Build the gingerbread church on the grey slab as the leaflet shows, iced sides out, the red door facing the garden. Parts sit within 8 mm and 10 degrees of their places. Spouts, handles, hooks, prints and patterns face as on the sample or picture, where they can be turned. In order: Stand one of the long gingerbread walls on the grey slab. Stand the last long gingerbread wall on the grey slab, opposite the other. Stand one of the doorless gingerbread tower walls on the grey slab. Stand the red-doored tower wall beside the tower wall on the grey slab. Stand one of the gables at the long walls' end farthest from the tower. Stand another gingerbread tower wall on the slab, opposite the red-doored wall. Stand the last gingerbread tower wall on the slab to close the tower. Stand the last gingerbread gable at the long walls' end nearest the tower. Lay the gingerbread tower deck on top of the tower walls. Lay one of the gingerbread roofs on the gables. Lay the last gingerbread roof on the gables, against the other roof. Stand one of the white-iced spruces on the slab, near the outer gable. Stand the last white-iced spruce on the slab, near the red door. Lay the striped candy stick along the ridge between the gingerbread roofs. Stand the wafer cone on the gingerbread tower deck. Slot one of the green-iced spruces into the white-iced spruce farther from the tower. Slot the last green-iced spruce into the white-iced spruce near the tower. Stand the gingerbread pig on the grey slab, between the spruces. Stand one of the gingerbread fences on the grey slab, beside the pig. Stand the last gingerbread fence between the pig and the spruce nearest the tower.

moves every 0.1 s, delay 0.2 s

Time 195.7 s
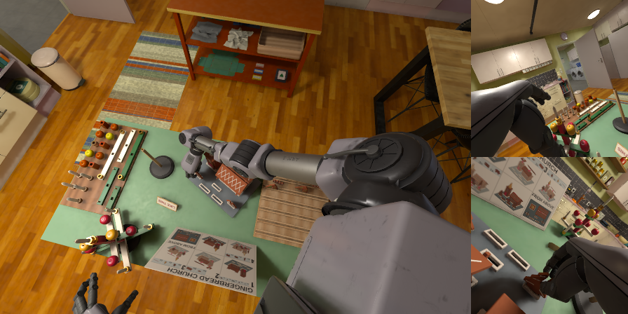C569 R450732320497600497446495416014t515532625i522561625m505561625r489540565l473538559e508636301 L417655217472582549579549463096t515512623i526395624m505394625r484394622l460398603e520648149 E441569

R500490500
R500485500
R502481500
R505478498499500500500
R514477495
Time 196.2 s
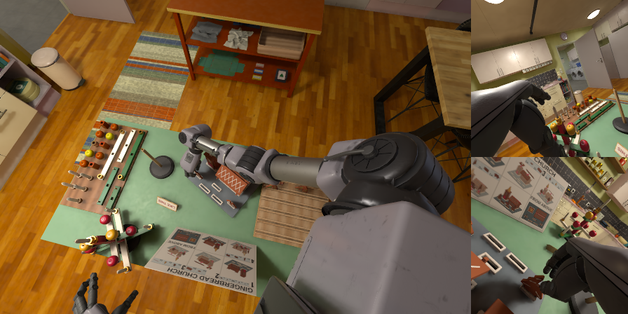C569 R450727320496600497446495416014t515532625i522561625m505561625r489540566l473538559e513640298 L417655217472582549579549463096t515512623i526395624m505394625r484394622l460398603e520648149 E441569

R526478492499499500500
R538479490t500497500i500503500m500503500
R546479492499498500500t500496500i500504500m500504500
R552481497500498500500m500503500
R553486503500497500500
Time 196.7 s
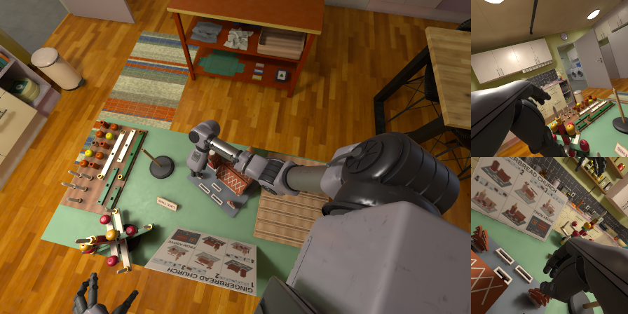C569 R462716317496600496447495416017t515531625i522562625m505563625r489540566l473538559e530650291 L417655217472582549579549462096t515512623i526395624m505394625r484394622l460398603e520648149 E441569

R553491508500497500500
R554495511500497499500
R555499512
R555502512500498499500
R555504512
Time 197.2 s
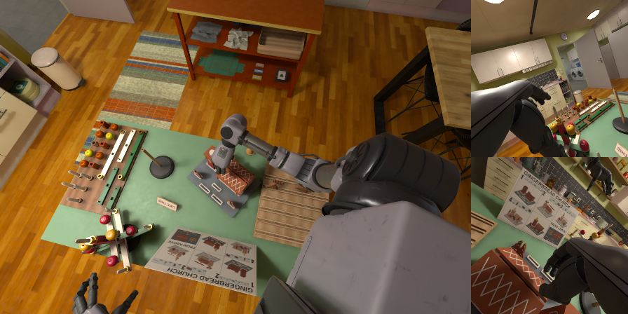C569 R490710319497600497451496413022t515529625i522565625m505565625r489540566l473538559e560652294 L417655217472582550579549462096t515512623i526395624m505394625r484394622l460398603e519648149 E441569

R553507511500499500500
R554509510501499500500
R553511510502498500500
R553513511503496500500
R553516511502495501500
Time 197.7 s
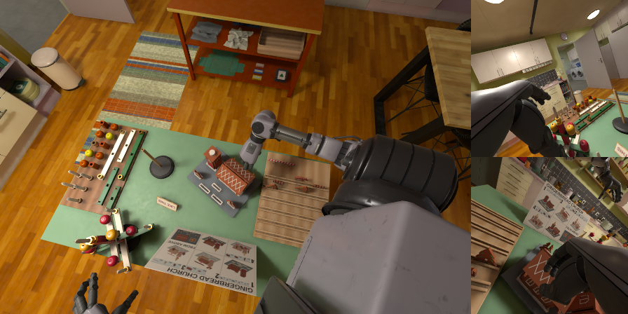C569 R519713325497600498453497412022t515528625i522565625m505565625r489540566l473538559e587641304 L417655217472582550579549462096t515512623i526395624m505394625r484394622l460398603e519648149 E441569

R551518511501493501500
R548522513501492500500
R545526515501490499500
R540529517501489498500
R533528516500490497500
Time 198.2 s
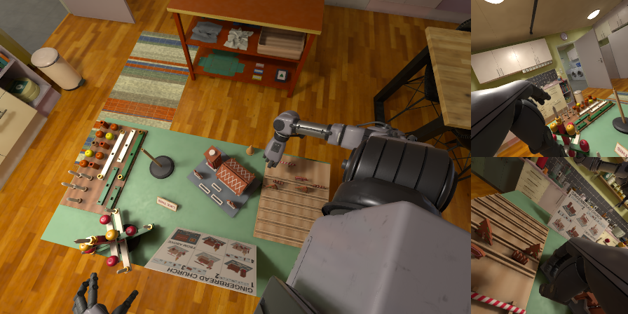C569 R545723332496600501464500407022t515528625i522565625m505565625r489540566l473538559e601629310 L417655217472582549579549463096t515512623i526395624m505394625r484394622l460398603e520648149 E441569

R524525512499492497500
R516521507499494498500
R507514503
R502508501500498499500
R500503500
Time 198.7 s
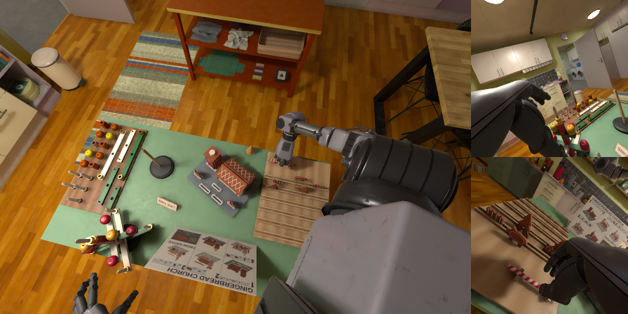C569 R559735338499600500477499403022t515528625i522565625m505565625r489540566l473538559e592635309 L417655217472582549579549463096t515512623i526395624m505394625r484394622l460398603e520648149 E441569

hold
hold
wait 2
R500504500
R500509500t500502500i500498500m500499500
R500514499
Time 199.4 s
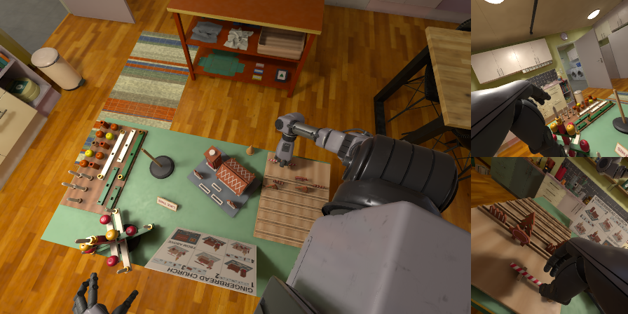C569 R560737338500600500479500402022t515528625i522565625m505565625r489540566l473538559e589637309 L417655217472582549579549463096t515512623i526395624m505394625r484394622l460398603e520648149 E441569

R501515500t500503500
R500513500t500505500i500496500m500496500
R499509500t500505500i500495500m500495500
R500504500t500505500i500495500m500495500
Rt500505500i499495500m500495500
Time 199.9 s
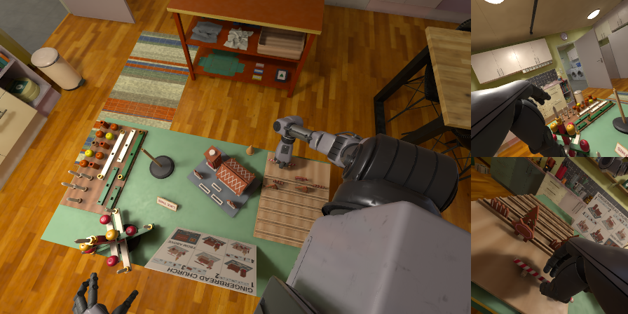C569 R560743338500600500479499402016t515532625i522562625m505563625r489540566l473538559e582641308 L417655217472582549579549463096t515512623i526395624m505394625r484394622l460398603e520648149 E441569

Rt500505500i499495500m500495500
Rt500505500i499494500m500495500
Rt500503499i500498499m500499499
Rt501508497i500497498m500498498r500500499l500500499
R500498500t502513495i500495497m500496497r500500497l500500497
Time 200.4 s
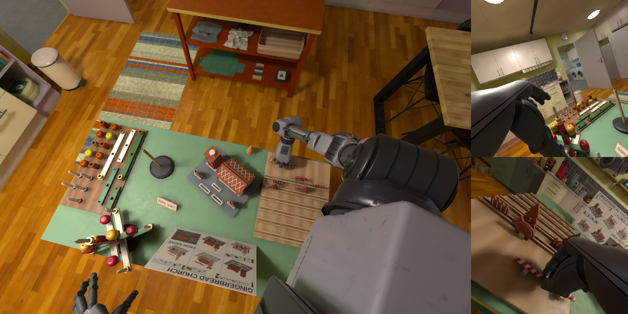C569 R560744338500600500479500402005t515537625i521556626m505556626r489540566l473538559e581641308 L417655217472582549579549463096t515512623i526395624m505394625r484394622l460398603e520648149 E441569

R500493500
R501488500t501512496i499493498m500495498r500500497
R500484500r500500497l500500498
R495481498501502500500l500500498
R489481495500503500500t501511496r500500497l500500498
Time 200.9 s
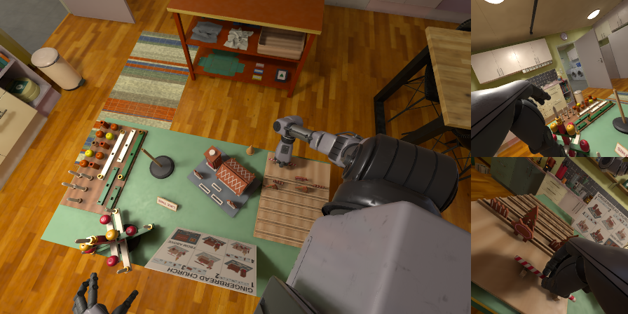C569 R560741338500600500479500402003t515539624i521557626m505556625r489540563l473538556e585640308 L417655217472582549579549463096t515512623i526395624m505394625r484394622l460398603e520648149 E441569

R480481490500506500500r500501497l500501498
R471480486500509500500
R464478482500510501500r500501498l500501498
R459475480500510501500
R455475480500511501500
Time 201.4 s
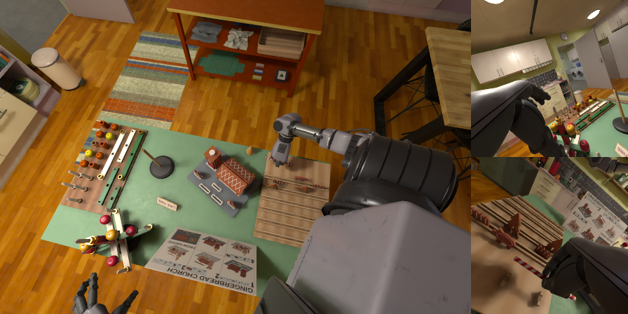C569 R552731334501600501471501404003t515539624i521556626m505556625r488541558l473538553e594635307 L417655217472582549579549463096t515512623i526395624m505394625r484394622l460398603e520648149 E441569

R454477481499511501500r500501499l500501499
R453479483499511500500
R452480484499511500500
R452481485500511500500
R451482485500510501500
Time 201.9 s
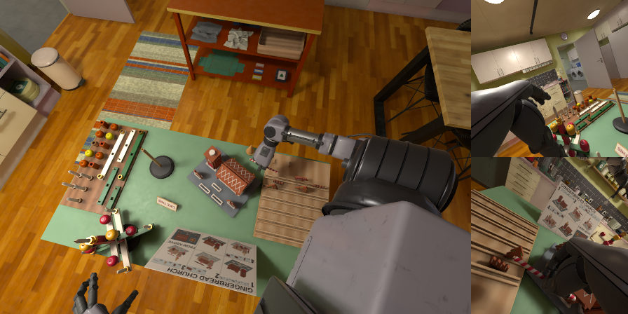C569 R529719324500600501453501412003t515539624i521556626m505556625r488542556l472540551e595637303 L417655217472582549579549463096t515512623i526395624m505394625r484394622l460398603e520648149 E441569

R454485486500509501500
R459488488500508500500
R467494490500506500500
R477500493500504500500
R487504495
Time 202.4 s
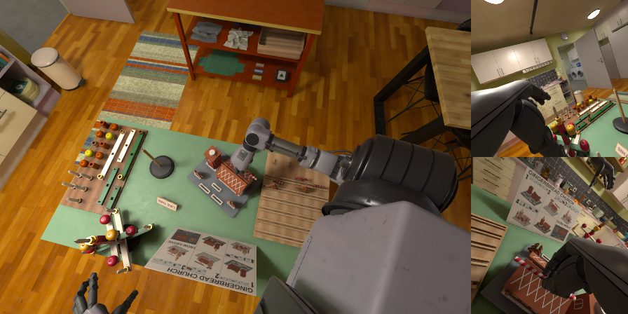C569 R505710317500600500438500421003t515539624i521556626m505556625r488542556l472540551e582647293 L417655217472582549579549463096t515512623i526395624m505394625r484394622l460398603e520648149 E441569

R494506498
hold
hold
hold
hold
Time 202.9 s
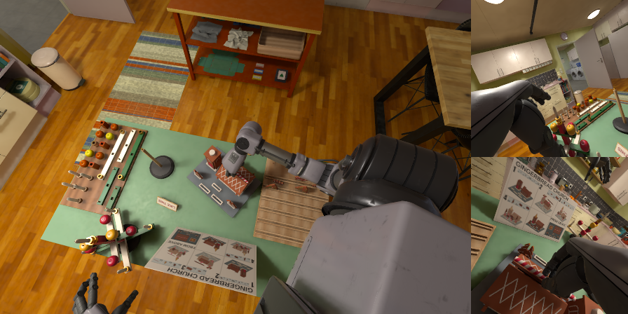C569 R498712315500600500435500424003t515539624i521556626m505556625r488542556l472540551e575651289 L417655217472582549579549463096t515512623i526395624m505394625r484394622l460398603e520648149 E441569

hold
hold
Rt502511497i499493497r500501499
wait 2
R500502500
R500505500500499500500
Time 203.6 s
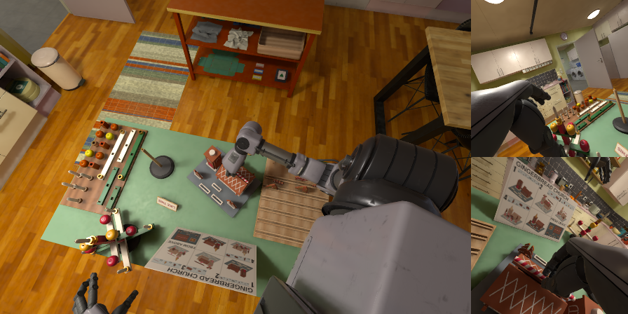C569 R498712315500600500435500424003t515538625i521556625m505556625r488543555l472540551e575651289 L417655217472582549579549463096t515512623i526395624m505394625r484394622l460398603e520648149 E441569

R500506500
R499506500
R500506500
R500505499
hold
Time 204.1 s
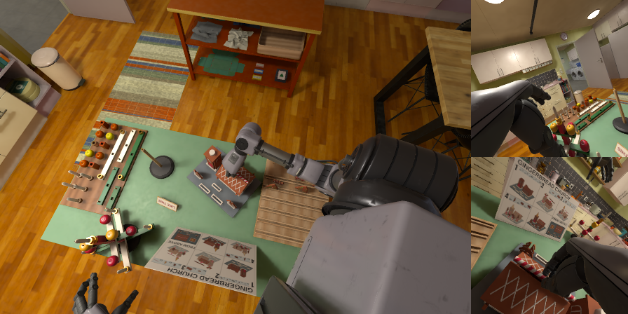C569 R498714315500600500436500423003t515539625i521556625m505556625r488543555l472540551e574651288 L417655217472582549579549463096t515512623i526395624m505394625r484394622l460398603e520648149 E441569

hold
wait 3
Rt501506498i500497499m500498499
R500499500t500499500i500499500m500499500
Ri500501500m500501500
R500499501
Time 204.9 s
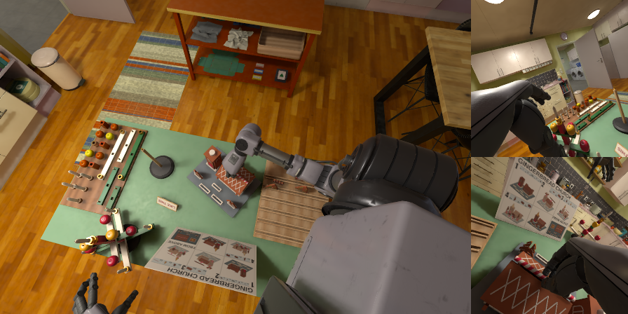C569 R498715315500600500436500423004t515538625i521556625m505556625r488543555l472540551e574651288 L417655217472582549579549463096t515512623i526395624m505394625r484394622l460398603e520648149 E441569

R500496500t500500499i500501500m500502500
R500492500t500499500i500501500
R500486500t500495500i500505500m500505500r500500501
R500482501t500492500i501508500m500508500r500498505l500499504
R503483504500502499500i501506500m500506500r500499505
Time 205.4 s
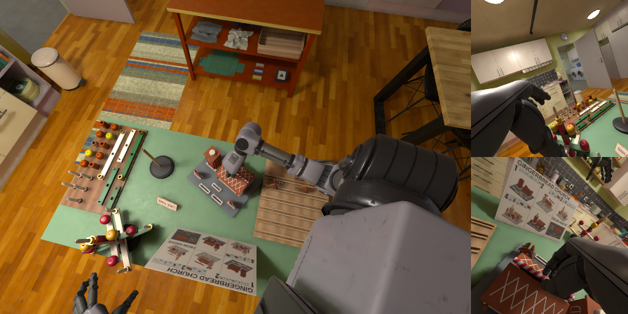C569 R498713315500600500436500423008t515536625i521558626m505558625r488543555l472540551e574651288 L417655217472582549579549463096t515512623i526395624m505394625r484394622l460398603e520648149 E441569

R506489507500504499500r500499505l500499505
R512499515500507500500r500499505l500499504
R517509523500510501500i500501500r500499505l500499504
R523515533500514501500t500496500i500504500m500504500r500499504
R527518540500517500500i500505500
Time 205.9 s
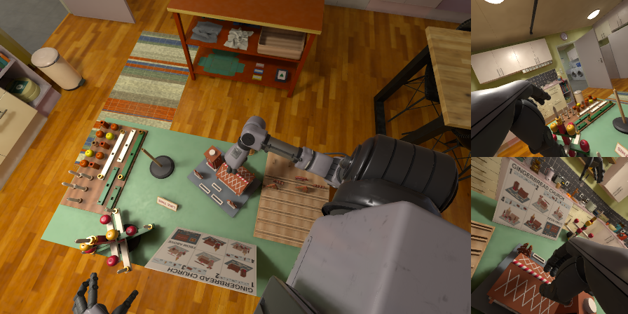C569 R501708319500600501431501428022t515529624i522565626m505565625r489541563l473538558e580648293 L417655217472582549579549462096t515512623i526395624m505394625r484394622l460398603e520648149 E441569

R526520545500518500500
R524523547500518501500
R519524546501517501500
R516524544501516500500
R511521537500514499500
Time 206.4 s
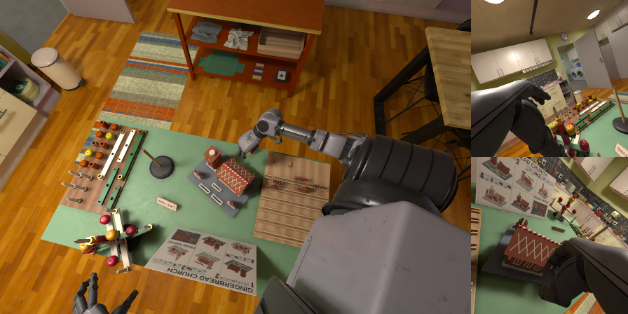C569 R514718341500600500412500452030t515525624i523570626m505569625r489540566l473538559e590638306 L417655217472582549579549463096t515512623i526395624m505394625r484394622l460398603e520648149 E441569

R507517528500510500500
R503513516501506500500
R501510507
R500506501500501500500
hold
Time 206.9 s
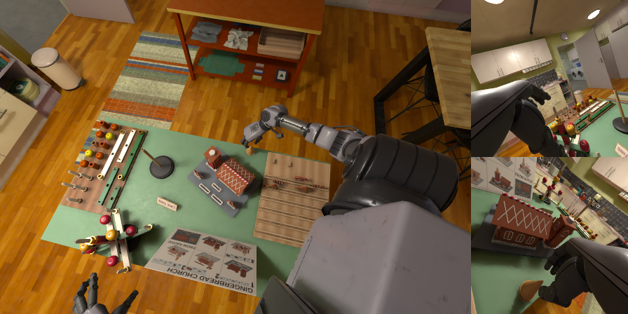C569 R518727356500600500405500470030t515525624i523570626m505569625r489540566l473538559e584638312 L417655217472582549579549463096t515512623i526395624m505394625r484394622l460398603e520648149 E441569

hold
hold
R500500500
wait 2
R499504500
R499509500
R499514499
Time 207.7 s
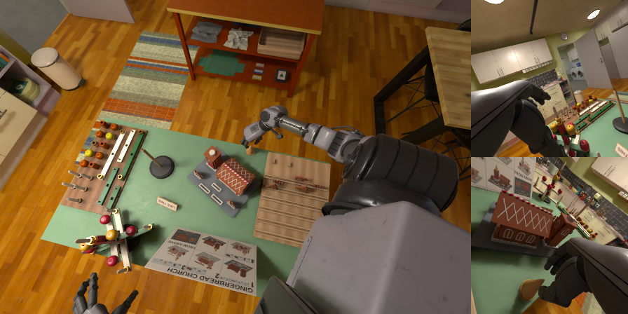C569 R518728356500600500405500470030t515525624i523570626m505569625r489540566l473538559e583639311 L417655217472582549579549463096t515512623i526395624m505394625r484394622l460398603e520648149 E441569

R499518499t500502500i500497500m500498500
R499518500t501504499
R499517500t501509498i500496499m500496499r500500498l500500498
R500513500t500503500i500497500m500498500r500499500l500499500
R500508500t500502501i500495500m500495500r500500501l500500501
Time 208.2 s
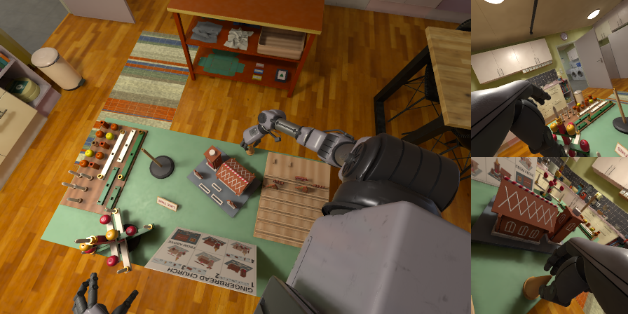C569 R518737356500600500405500470025t515527624i522567626m505567625r489540566l473538559e576642311 L417655217472582549579549463096t515512623i526395624m505394625r484394622l460398603e520648149 E441569

R500504500t500500501r500500501l500500501
Rt500503500i499495500m500495500
Rt500499500i500500499m500495500
Rm500495500
Rt500502499i500497499m500500499
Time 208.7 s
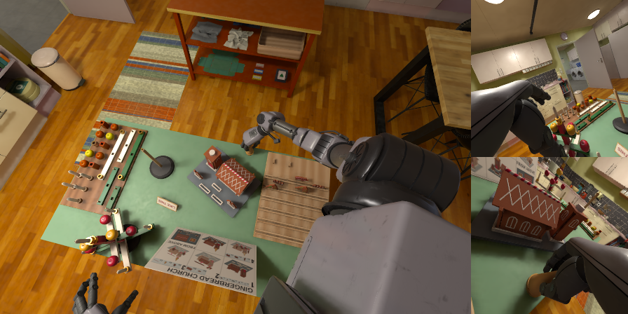C569 R518740356500600500405500470017t515530625i522562626m505561625r489540566l473538559e572643311 L417655217472582549579549463096t515512623i526395624m505394625r484394622l460398603e520648149 E441569

R501500500t501509498i500495500m500499499r500500499l500500499
R501497500r500500497l500500497
R500493500t501509498i500495499m500497499
R500487500r500500497l500500497
R499482499i499494498m500496498r500500497l500500498
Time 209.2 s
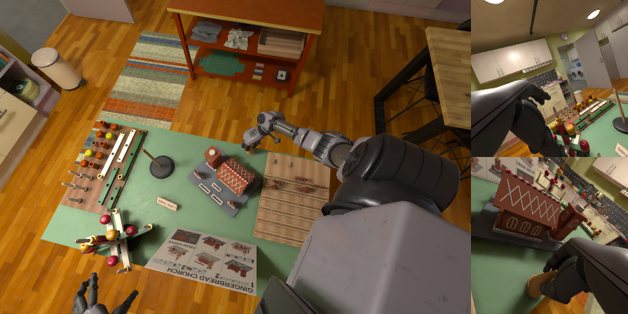C569 R518739356500600500405500470015t515531624i522562626m505561625r489540564l473538558e573643311 L417655217472582549579549463096t515512623i526395624m505394625r484394622l460398603e520648149 E441569

R496475497500502500500t500508498l500500498
R492468493500504500500r500500497l500500498
R486462487500506501500t501509498l500501498
R480458482500507501500t501510497i499494498m500496498r500501497l500501498
R474457481500506501500t502511497i499493498m500495498l500501498
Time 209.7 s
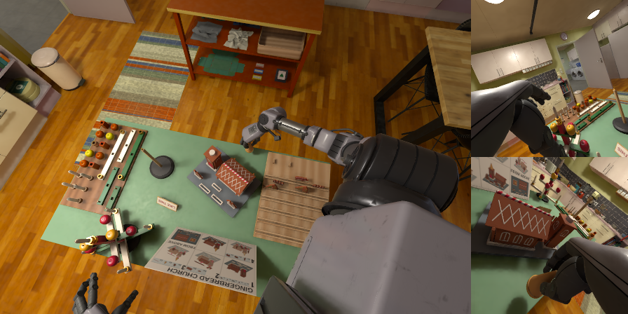C569 R516726354500600500403500474015t515531624i522561625m505560625r489540560l473538554e583639310 L417655217472582549579549463096t515512623i526395624m505394625r484394622l460398603e520648149 E441569

R469459483500504501500r500501498
R463464485499500500500r500501498l500501499
R458468486499497499500t501511497l500501499
R454470488500495499500
R454473489500493500500
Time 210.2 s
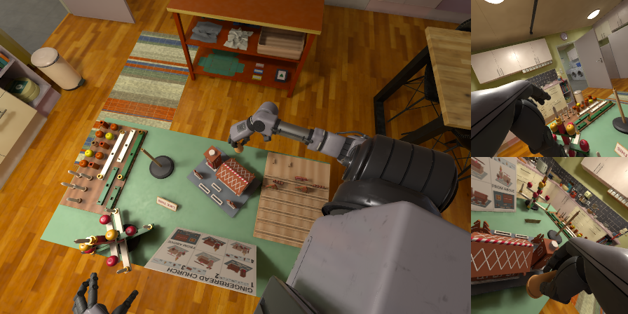C569 R500705345500600500402500480015t515531624i522561625m505560625r488542556l472539552e589638307 L417655217472582549579549463096t515512623i526395624m505394625r484394622l460398603e520648149 E441569

R454478489500493500500
R456485490500494500500
R463494491500495500500
R472502493500496500500
R485507496
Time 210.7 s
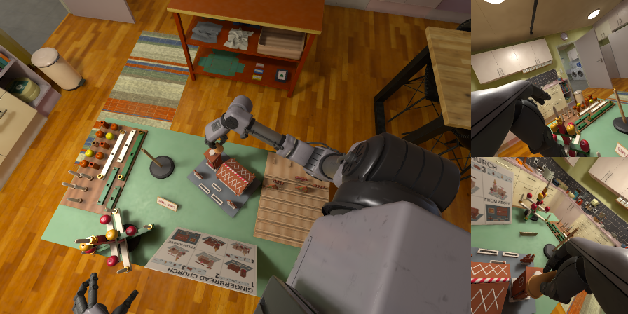C569 R476694339500600500405500469015t515531624i522561625m505560625r488542556l472540551e566649302 L417655217472582549579549463096t515512623i526395624m505394625r484394622l460398603e520648149 E441569

R494508498500499500500
hold
hold
hold
hold
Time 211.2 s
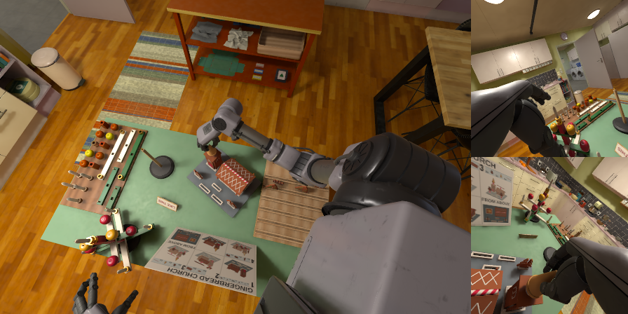C569 R471696338500600500406500466015t515531624i522561625m505560625r488542556l472540551e555651298 L417655217472582549579549463096t515512623i526395624m505394625r484394622l460398603e520648149 E441569

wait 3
R500501501499500500500
R501501502497500501500
R501501502496500501500
R501501502497500500500
R501504501498500500500t502511497i499492497r500501500l500501500
R500505501
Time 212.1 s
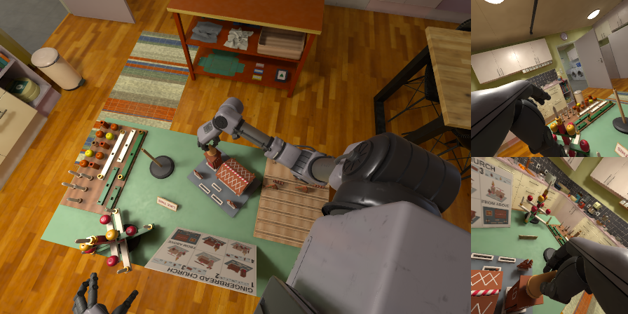C569 R471696338499600497406498466015t515531624i522561625m505560625r488542556l472540551e556650300 L417655217472582549579549463096t515512623i526395624m505394625r484394622l460398603e520648149 E441569

R500507500
R500507500
R500507500
R500506500
R500505500
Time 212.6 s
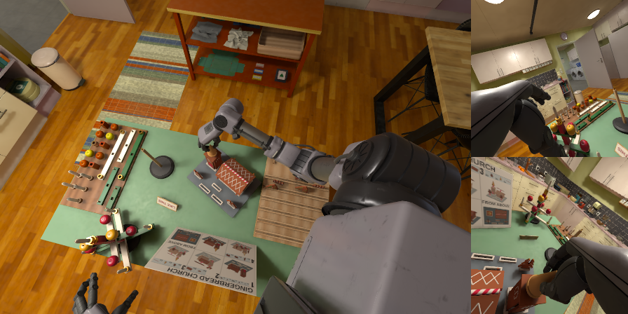C569 R471699338499600495406498466014t515531624i522561625m505560625r488543556l472541551e555650300 L417655217472582549579549463096t515512623i526395624m505394625r484394622l460398603e520648149 E441569

R500504500
hold
hold
R500500500
hold
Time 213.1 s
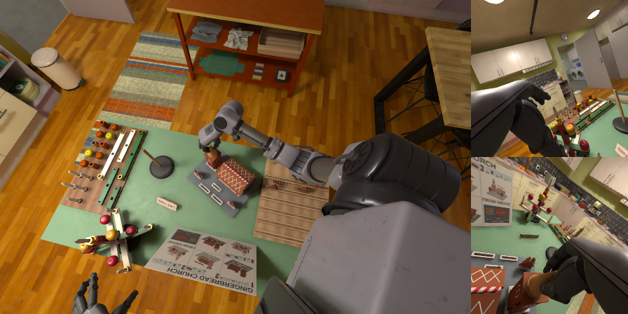C569 R471702338499600495406498466014t515531624i522561625m505560625r488543556l472541551e555650300 L417655217472582549579549463096t515512623i526395624m505394625r484394622l460398603e520648149 E441569

Rm500496499
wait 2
Rt501506499i500496499m500498499
R501500500t500499500i500499500m500500499
Ri500501500m500501500
Rm500501500
